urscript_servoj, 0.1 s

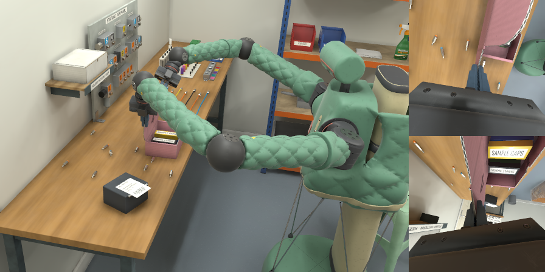R joints 104 45 -92 102 -68 47 -44, 832 -49 217, 27 70 -66, -93 1 -37, 2. L joints 106 41 -95 92 110 -80 -41, 845 148 172, 5 -29 -96, -100 2 -5, 2. Torso joints 457. Base. Camera 460 1754 990, 8 -88 -46, -99 -12 6
servoj([1.8215, 0.7779, -1.6110, 1.7822, -1.1836, 0.8265, -0.7732]) # right
rq_move(250) # right
servoj([1.8508, 0.7223, -1.6496, 1.6130, 1.9270, -1.4028, -0.7081]) # left
rq_move(251) # left
set_torso([0.457])
set_base([0.000, 0.000, 0.0000])

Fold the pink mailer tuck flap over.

servoj([1.8392, 0.8058, -1.6473, 1.8514, -1.3217, 0.7073, -0.7714]) # right
rq_move(254) # right
servoj([1.8487, 0.7222, -1.6506, 1.6134, 1.9263, -1.3999, -0.7048]) # left
rq_move(255) # left
set_base([0.000, 0.000, -0.0003])
